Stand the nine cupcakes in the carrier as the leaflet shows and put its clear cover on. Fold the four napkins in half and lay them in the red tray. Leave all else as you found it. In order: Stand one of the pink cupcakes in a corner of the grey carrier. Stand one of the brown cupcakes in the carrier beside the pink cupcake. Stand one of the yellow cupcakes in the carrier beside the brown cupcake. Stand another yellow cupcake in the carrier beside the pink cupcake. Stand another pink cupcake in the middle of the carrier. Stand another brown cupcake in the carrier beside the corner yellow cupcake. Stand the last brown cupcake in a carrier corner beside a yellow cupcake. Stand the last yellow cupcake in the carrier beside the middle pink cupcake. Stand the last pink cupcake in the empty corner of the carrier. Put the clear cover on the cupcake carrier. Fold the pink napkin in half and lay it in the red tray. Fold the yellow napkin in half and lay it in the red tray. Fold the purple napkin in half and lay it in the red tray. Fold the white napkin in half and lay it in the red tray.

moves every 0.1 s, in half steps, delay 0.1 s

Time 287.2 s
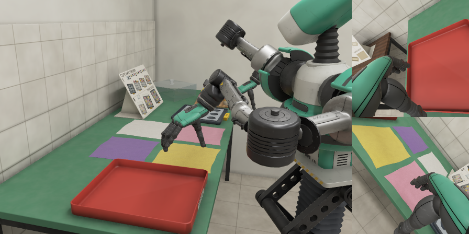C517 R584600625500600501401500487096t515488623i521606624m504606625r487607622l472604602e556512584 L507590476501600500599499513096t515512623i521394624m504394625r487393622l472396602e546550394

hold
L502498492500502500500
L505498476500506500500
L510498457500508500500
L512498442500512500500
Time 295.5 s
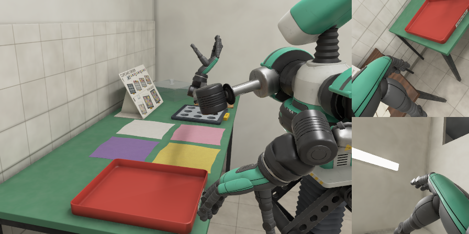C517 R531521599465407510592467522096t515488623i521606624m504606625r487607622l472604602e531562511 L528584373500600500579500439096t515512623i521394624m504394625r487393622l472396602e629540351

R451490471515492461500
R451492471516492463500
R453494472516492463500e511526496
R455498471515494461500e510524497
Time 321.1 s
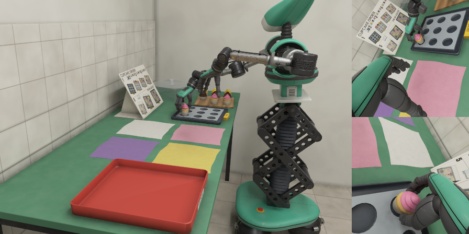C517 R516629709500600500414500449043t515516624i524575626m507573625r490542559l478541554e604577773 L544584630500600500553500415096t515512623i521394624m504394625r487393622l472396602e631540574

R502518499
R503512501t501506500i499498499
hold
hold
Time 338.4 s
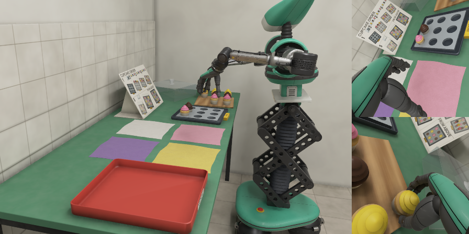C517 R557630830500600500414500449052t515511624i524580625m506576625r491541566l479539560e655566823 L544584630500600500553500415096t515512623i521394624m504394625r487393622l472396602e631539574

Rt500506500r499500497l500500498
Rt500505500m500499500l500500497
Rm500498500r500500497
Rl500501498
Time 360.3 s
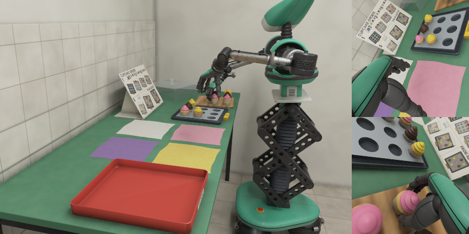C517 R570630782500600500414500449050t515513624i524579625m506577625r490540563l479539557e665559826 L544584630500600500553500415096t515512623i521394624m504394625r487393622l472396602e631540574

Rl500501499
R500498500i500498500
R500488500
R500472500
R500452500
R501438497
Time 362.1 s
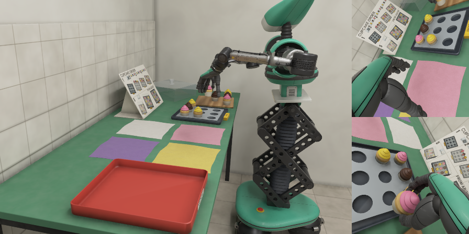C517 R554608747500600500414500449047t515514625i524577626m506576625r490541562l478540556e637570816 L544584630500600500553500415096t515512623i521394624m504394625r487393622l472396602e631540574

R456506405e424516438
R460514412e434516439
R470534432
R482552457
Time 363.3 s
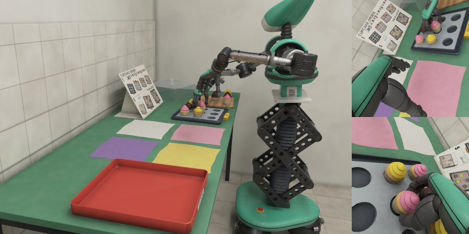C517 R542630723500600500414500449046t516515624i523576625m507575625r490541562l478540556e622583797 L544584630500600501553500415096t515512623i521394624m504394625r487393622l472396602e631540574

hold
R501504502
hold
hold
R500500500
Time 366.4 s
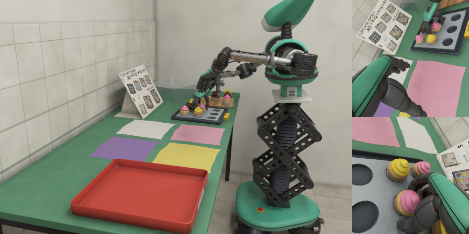C517 R542631722500600500414500449072t515503624i523590625m506590626r490540566l478539559e622583797 L544584630500600500553500415096t515512623i521394624m504394625r487393622l472396602e631540574

R502438503e490474511
R506426510e492468518
R510424524
R520446551
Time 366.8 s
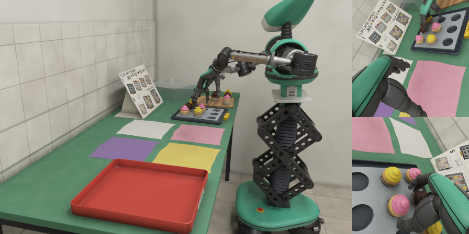C517 R543618724499600500414500449072t515503624i523590625m506590626r490540566l478539559e621578801 L544584630500600501553500415096t515512623i521394624m504394625r487393622l472396602e631540574

R529468578
R537490594
R539496598
R540500600
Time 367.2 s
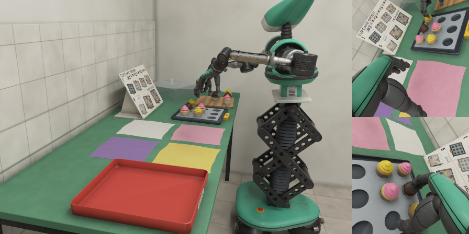C517 R549612739499600500414499449072t515503624i523590625m506590626r490540566l478539559e633573812 L544584630500600501553500415096t515512623i521394624m504394625r487393622l472396602e631540574

R537498599
R537500599
R539500598
R539500598
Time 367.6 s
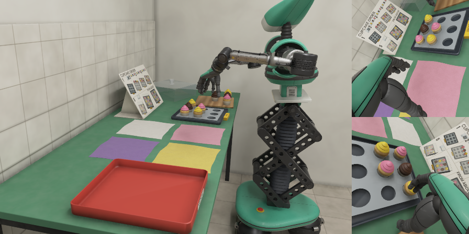C517 R556612759499600500414499449072t515503624i523590625m506590626r490540566l478539559e649567822 L544584630500600501553500415096t515512623i521394624m504394625r487393622l472396602e631540574

R539500598
R539500598
R537498599502500499500
R538500596
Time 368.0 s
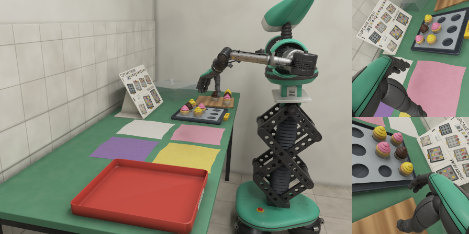C517 R563612776499600499414499449072t515503624i523590625m506590626r490540566l478539559e660560826 L544584630500600501553500415096t515512623i521394624m504394625r487393622l472396602e631540574

R536500597
R537508594
R534518586
R524538560
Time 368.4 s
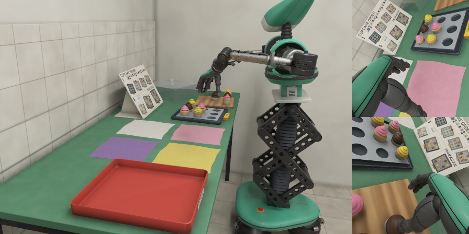C517 R571613795500600500414500449072t515503624i523590625m506590626r490540566l478539559e671550827 L544584630500600501553500415096t515512623i521394624m504394625r487393622l472396602e631540574

R512556532
R504566511
R500562504
R500552500
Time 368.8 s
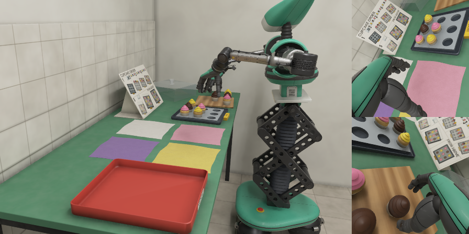C517 R574622804500600500414500449072t515503624i523590625m506590626r490540566l478539559e673549827 L544584630500600500553500415096t515512623i521394624m504394625r487393622l472396602e631540574

R500538500
R500520500
hold
hold
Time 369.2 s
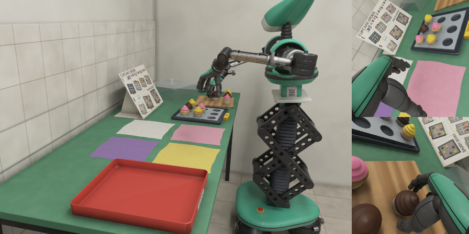C517 R574631804500600500414500449072t515503624i523590625m506590626r490540566l478539559e672553827 L544584630500600500553500415096t515512623i521394624m504394625r487393622l472396602e631540574

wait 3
Rt500505501i501496501m500497500
Rt500507501i501493501m500495500
hold
Ri500496500m500495500
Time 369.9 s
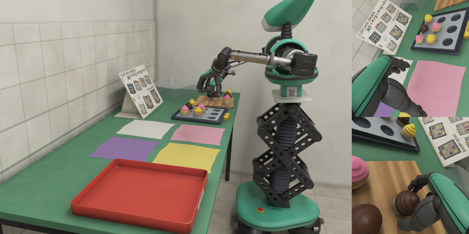C517 R574631804500600500414500449065t516507625i524586626m506588626r490540566l478539559e672553827 L544584630500600500553500415096t515512623i521394624m504394625r487393622l472396602e631540574

Rt499503500i500496500m500495500
Ri500496500m500495500
Rt500503500i500495500m500495500
Rt500503500i500495500m500495500
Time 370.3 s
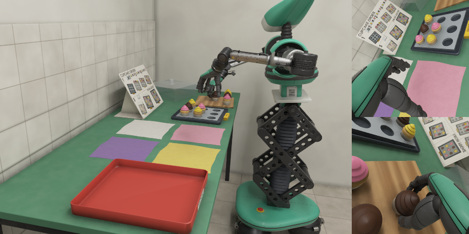C517 R574631804500600500414500449055t515511625i524581626m506582626r490540566l478539559e672553827 L544584630500600500553500415096t515512623i521394624m504394625r487393622l472396602e631540574

Rt500504500i500494500m500494500
Rt500499500i499500500m500494500
Rm500494500
Rt500501499i499497499m500499499
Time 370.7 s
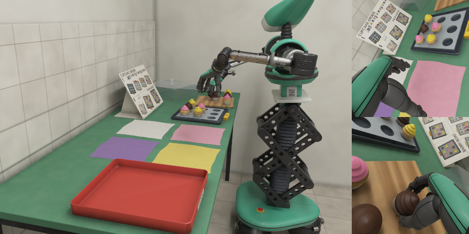C517 R574631804500600500414500449050t515511625i524577626m506576626r490540566l478539559e672553827 L544584630500600500553500415096t515512623i521394624m504394625r487393622l472396602e631540574

Rt500505499i500495499r500500499l501500499
Rr500500497l501500498
Rm500499500
Rm500498500l500501498
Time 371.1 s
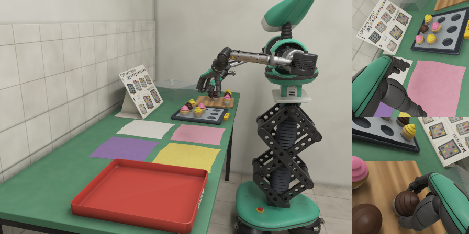C517 R574631804500600500414500449049t515511624i524576625m506575625r490540564l479539558e672553827 L544584630500600500553500415096t515512623i521394624m504394625r487393622l472396602e631540574

Rt501504500r500501498
hold
R500492500
R500480500
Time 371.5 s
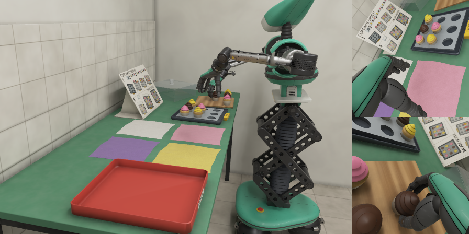C517 R574631804500600500414500449048t515512624i524576625m506574625r490541562l479540556e672553827 L544584630500600500553500415096t515512623i521394624m504394625r487393622l472396602e631540574

R500462500
R502444499
R500430496
R498424492
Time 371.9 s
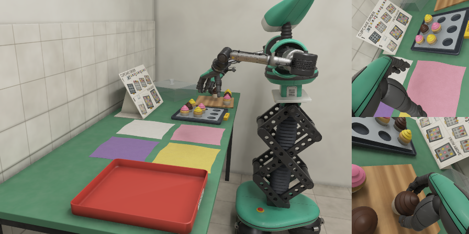C517 R574621804500600500414500449048t515512624i524576625m506574625r490541562l479540556e674548827 L544584630500600500553500415096t515512623i521394624m504394625r487393622l472396602e631540574

R489428477
R480442449
R469460423
R461480409e451538499
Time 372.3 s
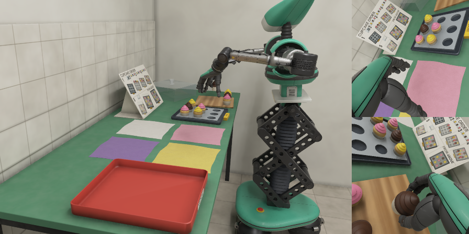C517 R571609797500600500414500449047t515512624i524575625m506574625r490541562l479540556e673548827 L544584630500600500553500415096t515512623i521394624m504394625r487393622l472396602e631540574

R460494403t500504500i500497500m501498499l500500499e440544496
R458498400e432546491
R459502399
R459498399
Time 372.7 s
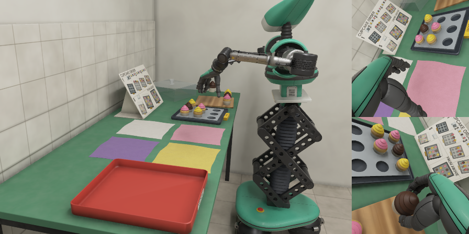C517 R562608775500600500414500449046t515513624i524575625m507573625r490541562l478540555e658559825 L544584630500600500553500415096t515512623i521394624m504394625r487393622l472396602e631540574

R459500399
R459500399
R459502401498500501500
R461508405
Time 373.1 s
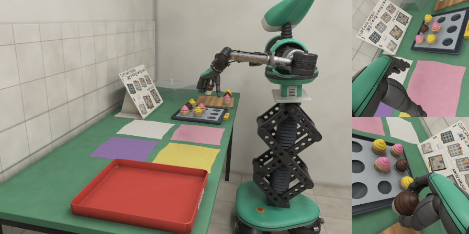C517 R555608757500600500414501449046t515513624i524575625m507573625r490541562l478540555e646566821 L544584630500600500553500415096t515512623i521394624m504394625r487393622l472396602e631540574

R467522420
R477544441e460526468
R487560466
R495566487
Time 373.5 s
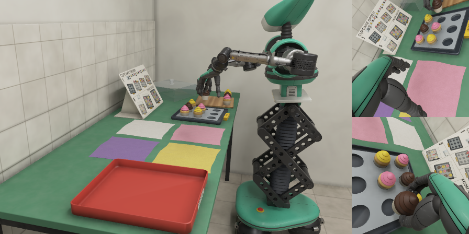C517 R548616742500600500414500449046t515513624i524575625m507573625r490541562l478540555e632574812 L544585630500600500553500415096t515512623i521394624m504394625r487393622l472396602e631540574

R499562498
R501554502
R501542502
R502532499
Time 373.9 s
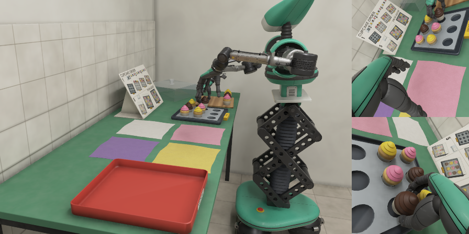C517 R548626742500600500414500449046t515513624i524575625m507573625r490541562l478540555e633577810 L544584630500600500553500415096t515512623i521394624m504394625r487393622l472396602e631540574

R500526500
R500524500
R501518502
hold
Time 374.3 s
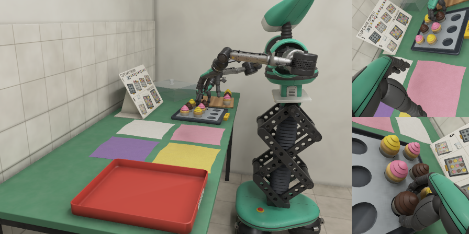C517 R548632742500600500414500449046t515513624i524575625m507573625r490541562l478540555e634580809 L544584630500600500553500415096t515512623i521394624m504394625r487393622l472396602e631540574

Rt502503500i499497500m499499500
hold
hold
R500502500t500502500i500499500
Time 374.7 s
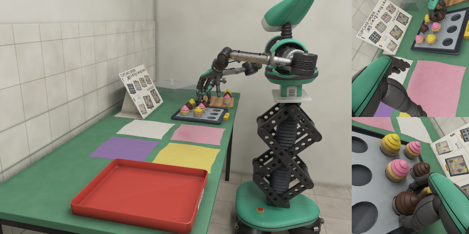C517 R548632742500600500414500449046t515513624i523574626m506573625r490541562l478540555e634580809 L544584630500600500553500415096t515512623i521394624m504394625r487393622l472396602e631540574

Rt499500500i501500500m501500500
Rt499499500i501501500m501501500
Rt499498500i500502500m501503500
Rt500497500i500503500m500503500
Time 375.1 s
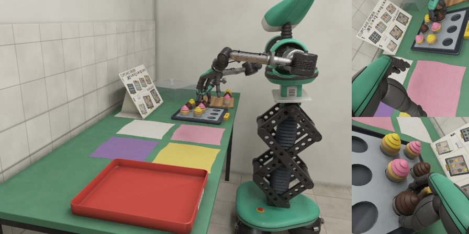C517 R548632742500600500414500449047t515512624i524575626m507573625r490541562l478540555e634580809 L544584630500600500553500415096t515512623i521394624m504394625r487393622l472396602e631540574

Rt500497500i500503500m500504500
Rt500493500i500511500m500511500r500500502l500500501
Rt500491500i500513500m500514501l500500502
Rt500494500
